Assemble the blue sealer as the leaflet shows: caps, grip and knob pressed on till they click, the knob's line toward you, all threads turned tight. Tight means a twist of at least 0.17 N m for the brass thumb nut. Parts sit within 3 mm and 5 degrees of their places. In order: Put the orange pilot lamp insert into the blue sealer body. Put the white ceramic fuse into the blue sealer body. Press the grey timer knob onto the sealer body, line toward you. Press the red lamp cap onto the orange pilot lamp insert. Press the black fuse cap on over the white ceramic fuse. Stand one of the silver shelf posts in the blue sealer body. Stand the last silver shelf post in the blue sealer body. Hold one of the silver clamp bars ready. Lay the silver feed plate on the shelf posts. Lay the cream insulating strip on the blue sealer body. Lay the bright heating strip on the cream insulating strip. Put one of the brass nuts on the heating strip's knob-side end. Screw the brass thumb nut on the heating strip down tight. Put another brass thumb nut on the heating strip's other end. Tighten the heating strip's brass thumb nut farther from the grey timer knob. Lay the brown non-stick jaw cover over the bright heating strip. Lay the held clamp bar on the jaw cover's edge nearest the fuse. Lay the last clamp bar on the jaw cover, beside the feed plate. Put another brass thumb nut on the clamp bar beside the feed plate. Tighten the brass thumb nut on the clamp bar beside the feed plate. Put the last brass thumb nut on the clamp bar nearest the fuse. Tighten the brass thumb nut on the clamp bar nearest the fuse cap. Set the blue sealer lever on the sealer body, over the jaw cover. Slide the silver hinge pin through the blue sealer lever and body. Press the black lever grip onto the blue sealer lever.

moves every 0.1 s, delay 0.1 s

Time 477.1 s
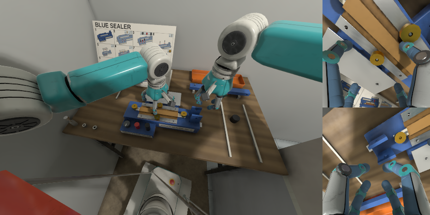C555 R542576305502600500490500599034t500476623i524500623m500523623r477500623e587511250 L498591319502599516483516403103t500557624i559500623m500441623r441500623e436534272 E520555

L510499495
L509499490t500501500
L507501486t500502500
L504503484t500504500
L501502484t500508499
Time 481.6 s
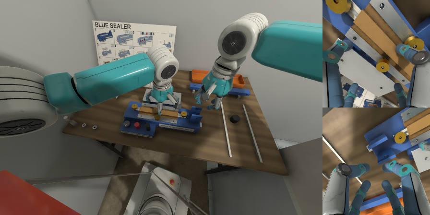C555 R542576305502600500490500599034t500476623i524500623m500523623r477500623e587511250 L502591316502599516483516403096t500550624i559500623m500441623r441500623e438534271 E520555

L497504487t500512499
L493503490t500515499
L490503492t500517498
L486503495t500521497
L483504498t500523496
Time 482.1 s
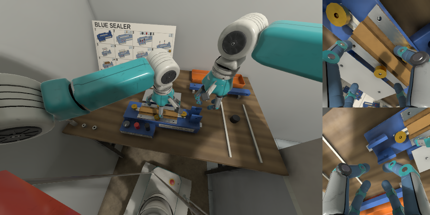C555 R541576305502600500490500599034t500476623i524500623m500523623r477500623e587511250 L502591313504599517484517403093t500547624i559500623m500441623r441500623e437536268 E520555

L482504498t500526496
L482504497t500527495
Lt500527494
Lt500528493
Lt500528492
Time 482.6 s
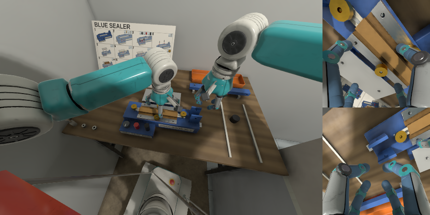C555 R541577305501600500490500599034t500476623i524500623m500523623r477500623e586511250 L502591314505598517487518402098t500552624i559500623m500441623r441500623e436536268 E520555

L488500496499503503500t500529491
L496494499500501501500t500529491
L499489499t500527491e499497506
L499487497t500522492
L495491494499503501500t500490504
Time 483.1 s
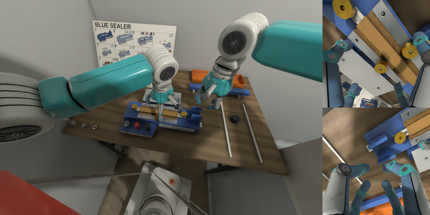C555 R542576305502600500490500599034t500476623i524500623m500523623r477500623e587511250 L502588315505598518487518402126t500582616i559500623m500441623r441500623e437535270 E520555

L487498487498504503500t500480507
L487504487t500480506
L494508493500502501500
L498509498
L500506500
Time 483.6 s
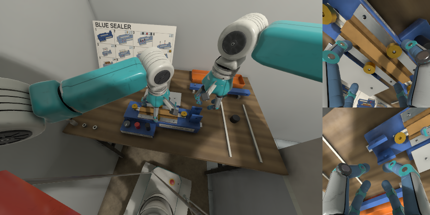C555 R542576305502600500490500599034t500476623i524500623m500523623r477500623e587511250 L498590310502599516483516403107t500561623i559500623m500441623r441500623e433537268 E520555

L498503507
L494500515
L494499518
L495499516t500494502
L498498514t500489503
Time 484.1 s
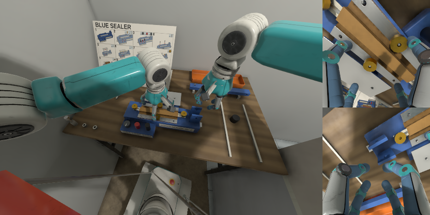C555 R542576305502600500490500599034t500476623i524500623m500523623r477500623e587511250 L496592316502599515483515403116t500570621i559500623m500441623r441500623e433535270 E520555

L501498512t500485503
L506497508t500486502
L507496504t500495501
L508496502t500499500
L510497500t500499500
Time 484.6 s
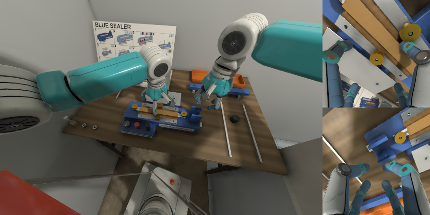C555 R542576305502600500490500599034t500476623i524500623m500523623r477500623e587511250 L497591319502599516483516403105t500559624i559500623m500441623r441500623e434534272 E520555

L510499495
L509499490
L507501485t500501500
L504502483t500504500
L501502484t500508499
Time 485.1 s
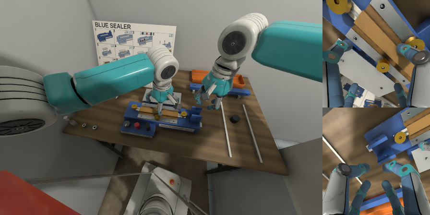C555 R542576305502600500490500599034t500476623i524500623m500523623r477500623e587511250 L502591316503599516483517403097t500551624i559500623m500441623r441500623e438534271 E520555

L498502486t500513499
L493501491t500513498
L490501494t500514498
L486502497t500516497
L483502499t500518497
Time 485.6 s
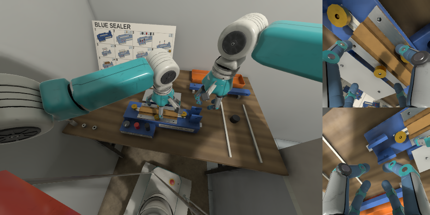C555 R541577305502600500490500599034t500476623i524500623m500523623r477500623e587511250 L502591312504598517484517403097t500551624i559500623m500441623r441500623e437536268 E520555

L480502503t500519496
L477502506t500520496
L475503509t500520495
L474503510
L475503510t500515496
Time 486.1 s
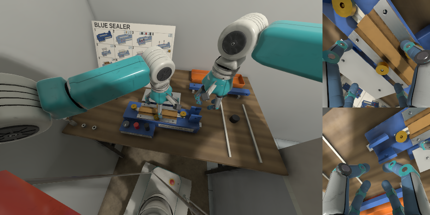C555 R541577305501600500490500599034t500476623i524500623m500523623r477500623e586511250 L501591316507598517489518402109t500563623i559500623m500441623r441500623e435536269 E520555

L476502509t500511497
L478501508
L481499507t500504498
L485499505t500501499
L489498503t500498500
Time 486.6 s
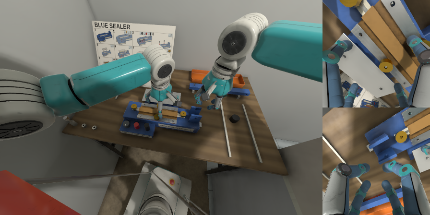C555 R541576305501600500490500599034t500476623i524500623m500523623r477500623e586511250 L501591318506598517491518402117t500571620i559500623m500441623r441500623e436535270 E520555

L493498499t500495501
L496498494t500493502
L497499489t500493502
L498501486t500494501
L497502487t500497500
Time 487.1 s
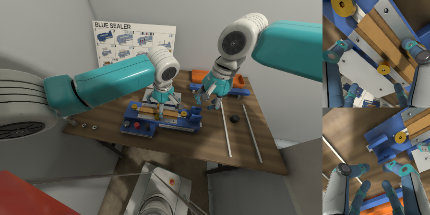C555 R541576305502600500490500599034t500476623i524500623m500523623r477500623e587511250 L503591315503599517486517403104t500558623i559500623m500441623r441500623e438535269 E520555

L496502489
L493501492t500503500
L491500496t500503500
L490500501
L488500504e491498505
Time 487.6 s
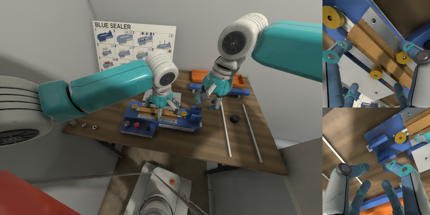C555 R541576305502600500490500599034t500476623i524500623m500523623r477500623e587511250 L501592312503599516484516403105t500559623i559500623m500441623r441500623e436536268 E520555

L485500508
L482500511
L488499513t500494501
L493499514t500490502
L498498513t500488503
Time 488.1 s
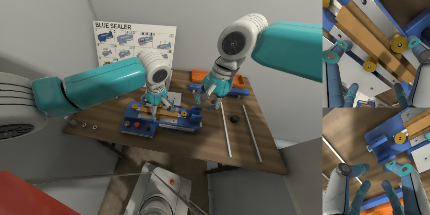C555 R542577305502600500490500599034t500476623i524500623m500523623r477500623e587511250 L496593315502599515484515403116t500570621i559500623m500441623r441500623e433536270 E520555

L501497513t500484503
L505495509t500486503
L508494505t500491501
L508495502t500498500
L511497500
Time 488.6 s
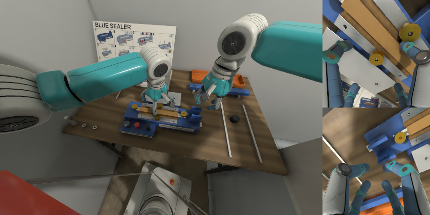C555 R542577305502600500490500599034t500476623i524500623m500523623r477500623e587511250 L498591319502599516483516403103t500557623i559500623m500441623r441500623e435534273 E520555

L510499496
L509499490t500501500
L507501486
L504502484t500504500
L501503484t500508500
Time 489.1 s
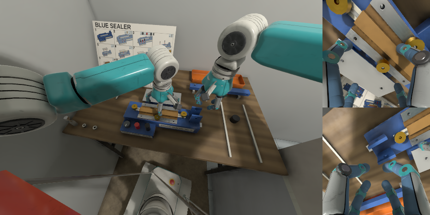C555 R542577305502600500490500599034t500476623i524500623m500523623r477500623e587511250 L502591316503599516483517403097t500551624i559500623m500441623r441500623e438534271 E520555

L498504486t500512499
L493502491t500513498
L489502494t500513498
L489499500t500507499
L490499505t500502500
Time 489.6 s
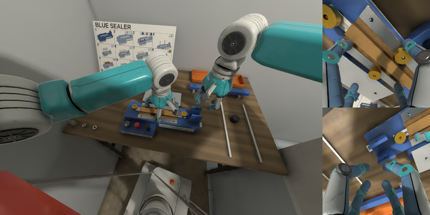C555 R542577305502600500490500599034t500476623i524500623m500523623r477500623e587511250 L500593312503599516483516403111t500565622i559500623m500441623r441500623e435536268 E520555

L494499504t500497500
L497499502t500494501
Lt500491501
Lt500490502
Lt500492502i499500500m500502500r501500500
L499496502t500494502i490500500m500510500r510500500
L498492502t500495501i488500500m500512500r511500500
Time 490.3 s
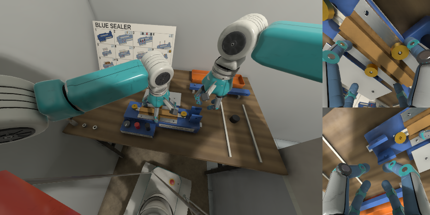C555 R541577305502600500490500599034t500476623i524500623m500523623r477500623e587511250 L498593312503599516483516403112t500566622i559500623m500441623r441500623e434536269 E520555

L497488494499501501500i488500500m500512500r511500500
L496486482498501501500i488500500m500512500r511500500
L497490479498502501500i488500500m500512500r512500500
L498496487498502501500i488500500m500512500r512500500
L499500494498502501500i488500500m500512500r512500500
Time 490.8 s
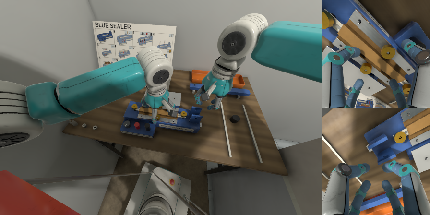C555 R542577305502600500490500599034t500476623i524500623m500523623r477500623e587511250 L497588306502599513481513403088t500561623i540500623m500460623r459500623e432537266 E520555

L500500497498503500500i488500500m500512500r512500500
L500500497498503500500i489500500m500511500r512500500
L500500497498504501500t500487501i496500499m500504499r505500499
L500500497498504501500t500492500i500500499m500499500r500500499
L500499497498504501500t500486500i497500500m500503500r503500500
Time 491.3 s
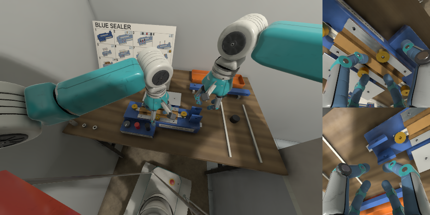C555 R542577305502600500490500599034t500476623i524500623m500523623r477500623e587511250 L497589305501600510476510403071t500558623i527500623m500474623r473500623e432537266 E520555

L500499498498505501500t500486499
L500500498499505500500t500487500
L499500498499506500500t500488500
L500499497498506501500t500488500
L500499498498507501500t500488500
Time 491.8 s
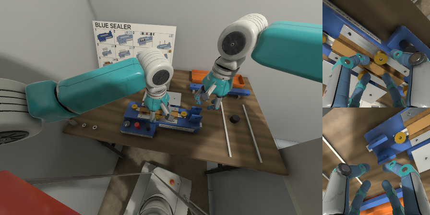C555 R542577305502600500490500599034t500476623i524500623m500523623r477500623e587511250 L497589304501600507466506406046t500536623i524500623m500476623r476500623e432536268 E520555

L500500498498507500500t500498499i498500499m500502499r502500499
L499501498498507500500t500497499i493500498m500507498r508500498
L499502497498508501500t500495500i501500500m500499500r499500500
L499503497499508501500t500496501i502500501r498500501
L498504496499508501500t500496501
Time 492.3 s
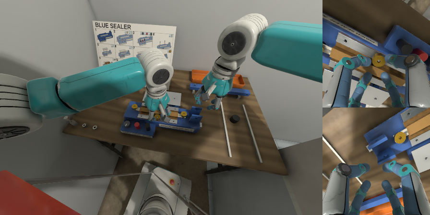C555 R542577305502600500490500599034t500476623i524500623m500523623r477500623e587511250 L497590303500600503455503411034t500527622i520500622m500480622r480500622e432536270 E520555

L498504496498509500500t500500501
L498503497498510500500t500499500
L499502498499507500500
hold
hold
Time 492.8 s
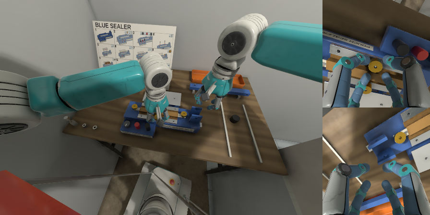C555 R542577305502600500490500599034t500476623i524500623m500523623r477500623e587511250 L496593301500600501441500419035t500524623i523500623m500476623r477500623e430535271 E520555

L500500498t500498500i498500500m500501501r503500500
L500502497499500500500t500494500i494500500m500504501r506500500
hold
Lt500494500i494500500m500505501r506500500
Lt500494500i494500500m500505500r506500500
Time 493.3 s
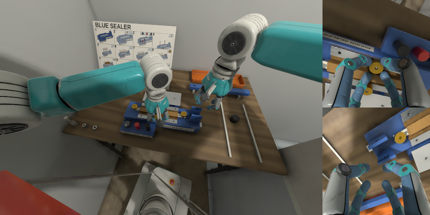C555 R542577305502600500490500599034t500476623i524500623m500523623r477500623e587511250 L496593301500600500441500419026t500519624i519500624m500479623r482500624e431535271 E520555

Lt500499500i499500500m500505500r506500500
Lt500500499m500505500r502500499
Lt500493497i490500496m500507497r509500496
Lt500482491i474500486m500520488r524500486
Lt500473483i463500473m500532476r535500473
Lt500475484i465500474r534500474
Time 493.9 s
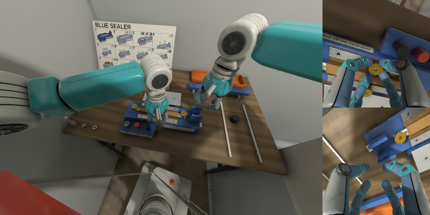C555 R541577305502600500490500599034t500476623i524500623m500523623r477500623e587511250 L496593300500600500441500419018t500515623i516500624m500484623r486500623e431535271 E520555

Lt500475483i464500472m500532475r535500472
Lt500473481i462500469m500535472r537500469
L500499499500501500500
L500499499500507500500
L500499499500514500500
L500499499500518500500
L500499499500519500500
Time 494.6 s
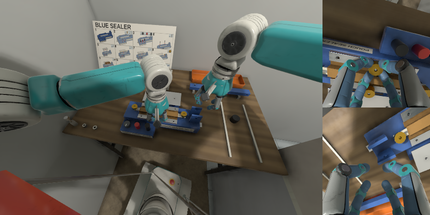C555 R542577305502600500490500599034t500476623i524500623m500523623r477500623e587511250 L496594300500600500431500428017t500515623i516500623m500485622r486500623e430535272 E520555

L500499499500519500500
L500499499500518500500
L500499499500518500500
L500499499500518500500
L499499500500518500500
